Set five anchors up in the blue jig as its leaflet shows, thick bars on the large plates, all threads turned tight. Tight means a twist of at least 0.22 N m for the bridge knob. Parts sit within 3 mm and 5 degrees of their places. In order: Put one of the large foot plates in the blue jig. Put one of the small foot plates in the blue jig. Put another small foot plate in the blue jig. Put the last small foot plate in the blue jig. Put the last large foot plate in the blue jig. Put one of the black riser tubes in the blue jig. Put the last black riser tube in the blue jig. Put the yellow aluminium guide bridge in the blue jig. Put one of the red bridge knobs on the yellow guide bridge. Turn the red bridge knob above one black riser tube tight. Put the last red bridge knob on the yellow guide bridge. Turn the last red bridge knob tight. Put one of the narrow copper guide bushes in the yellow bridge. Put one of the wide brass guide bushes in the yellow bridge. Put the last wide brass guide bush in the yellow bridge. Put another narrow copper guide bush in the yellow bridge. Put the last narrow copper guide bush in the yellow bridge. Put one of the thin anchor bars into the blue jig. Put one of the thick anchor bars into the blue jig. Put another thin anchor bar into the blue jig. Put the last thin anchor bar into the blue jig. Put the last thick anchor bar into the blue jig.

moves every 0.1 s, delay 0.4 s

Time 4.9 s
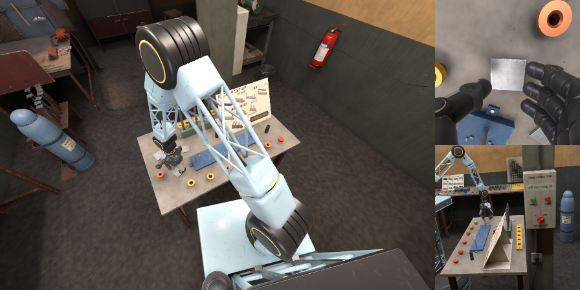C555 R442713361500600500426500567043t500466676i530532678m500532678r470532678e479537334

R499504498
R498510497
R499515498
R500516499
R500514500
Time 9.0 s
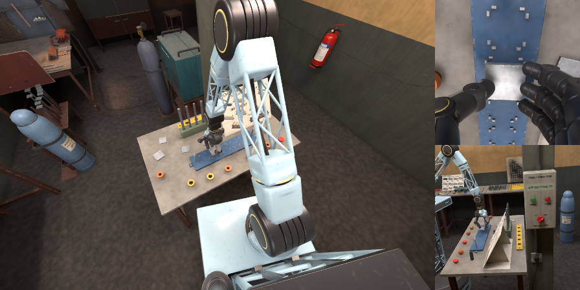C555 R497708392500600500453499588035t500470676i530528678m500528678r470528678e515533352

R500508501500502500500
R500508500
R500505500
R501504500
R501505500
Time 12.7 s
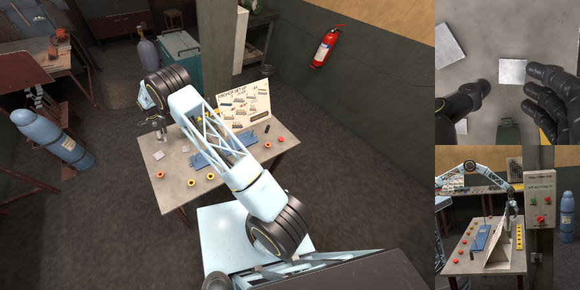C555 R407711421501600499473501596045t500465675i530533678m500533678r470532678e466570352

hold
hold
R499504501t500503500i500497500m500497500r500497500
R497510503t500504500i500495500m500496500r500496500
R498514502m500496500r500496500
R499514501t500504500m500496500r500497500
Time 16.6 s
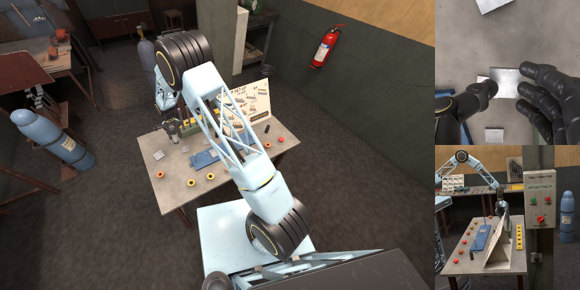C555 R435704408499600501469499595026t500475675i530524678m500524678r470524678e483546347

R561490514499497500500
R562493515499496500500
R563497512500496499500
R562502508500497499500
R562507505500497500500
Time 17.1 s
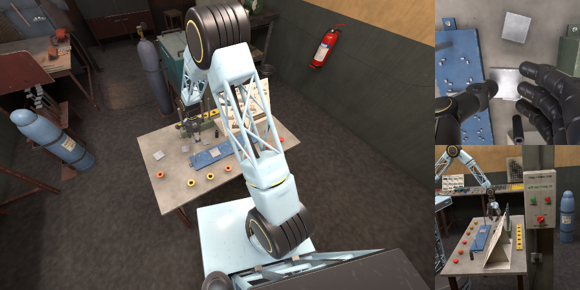C555 R471697407500600501463499593026t500475675i530524678m500524678r470524678e503534348

R562513501500498500500
R560518498500498500500
R553521496500498499500
R546523496500498499500
R532522497
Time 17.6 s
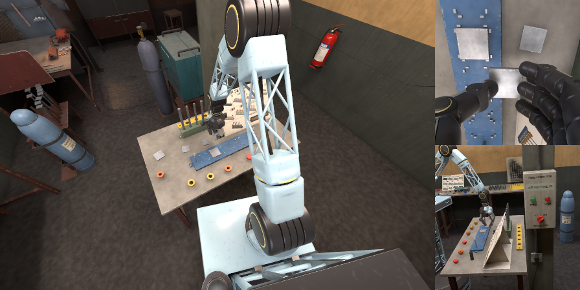C555 R505697412500600500456499590026t500475675i530524678m500524678r470524678e524531353

R518518498500500500500
R507510499
R502502500
hold
hold
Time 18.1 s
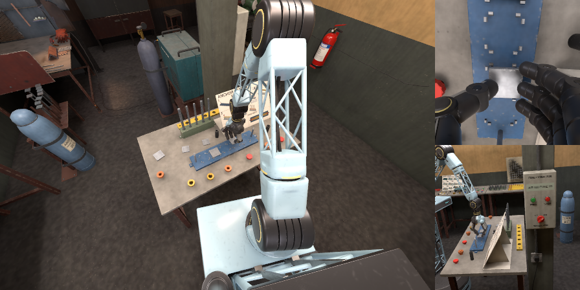C555 R531708410500600500453500588026t500475675i530524678m500524678r470524678e539536360

R499503500500501500500
R499506500
R499506500500501500500
R500504500
R500504500
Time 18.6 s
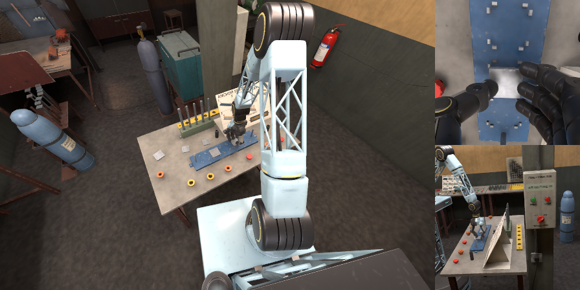C555 R533711410500600500453500589026t500475675i530524678m500524678r470524678e540537362

R500505500
R500504500
hold
hold
Rt500507498i500496499m500496499
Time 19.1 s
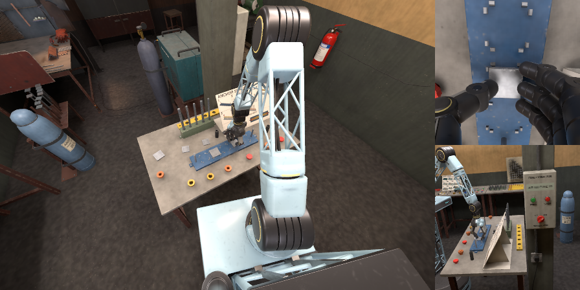C555 R532714410500600500455500589026t500475675i530524678m500524678r470524678e540540364

R500499500t500503499i500499499m500499499r500499499
Rt500498500i500502500m500502500r500502500
R500497500t500496501i500503500m500503500r500503500
R499489500t500495501i500504500m500504501r500504501
R495481500t500496501m500502501r500502501
R484474502500501500500t500498500i500501500r500501500
R470472504500502500500
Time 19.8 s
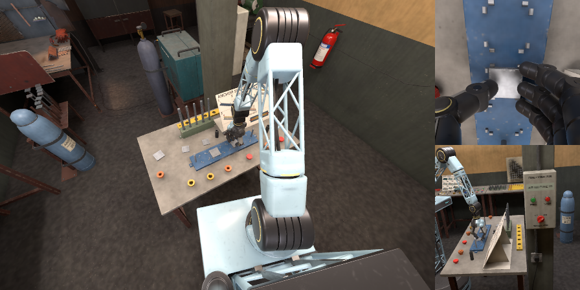C555 R532715410500600500455500589026t500475675i530524678m500524677r470524678e540540364

R457475506500504500500
R449480508499505500500
R445486508499505500500
R444492508500504500500
R447504507500504500500
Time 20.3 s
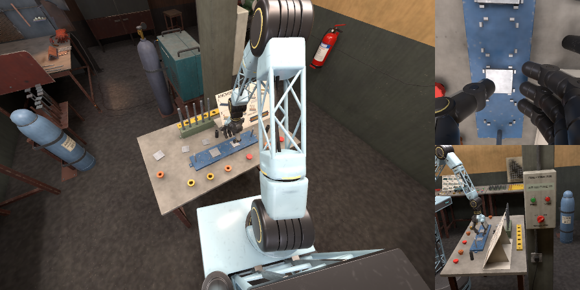C555 R525704411500600501456499590033t500470676i530527678m500527678r470527678e536533358

R452515507500504500500
R461526506500504500500
R470530504500503500500
R481528502
R491521501
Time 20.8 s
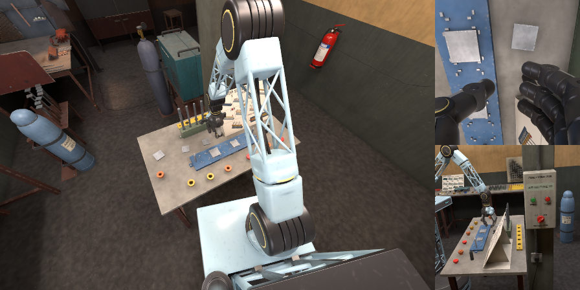C555 R497699416500600500464500593033t500470676i530527678m500527678r470527678e518534355

R497511500
hold
hold
hold
R500505499500501500500
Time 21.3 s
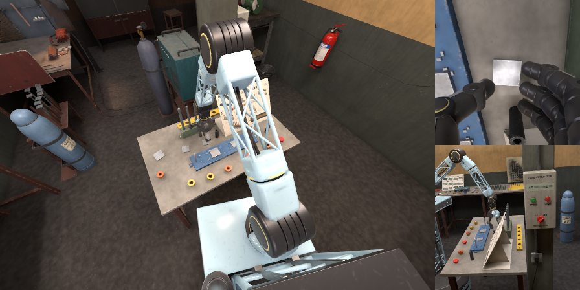C555 R483712418501600499468501595033t500470676i530527678m500527678r470527678e506546361

R499510499500502500500
R499513499
R500513500
R500512500
R500510500
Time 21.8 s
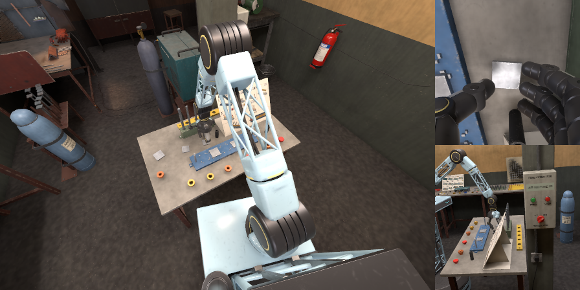C555 R482714418500600500469500595033t500470676i530527678m500527678r470527678e506547362

R500506500
hold
Rm500501500
hold
Rt500501500i500499500m500499500r500499500
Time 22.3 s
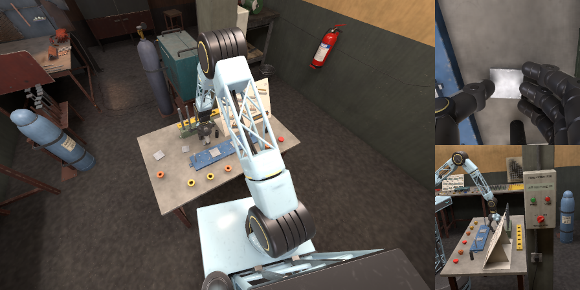C555 R482720418500600500470500595033t500470676i530527678m500527678r470527678e504551364

R500501499t500504500i500495500m500495500r500495500
R500500499t500508500i500492500m500491500r500492500
Rt500511500i500490500m500489500r500490500
R501501499t500501500i500500499m500499500r500500499
R501501499t500504498i500499499m500500499r500499499
Rt500508496i500497498m500498498r500497498
Rt500509496i500496498m500497498r500496498
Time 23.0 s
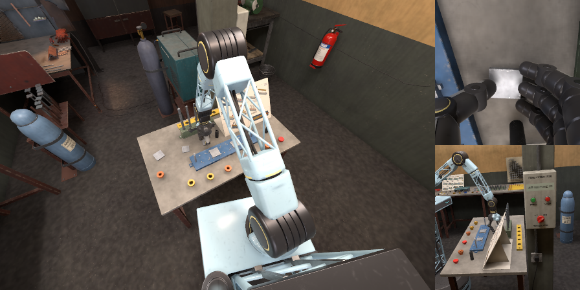C555 R482720418500600500470500595030t500472676i530524678m500525678r470524678e504551364

hold
hold
R501490499
R504479498
R511467495500498500500
R519462492500496500500
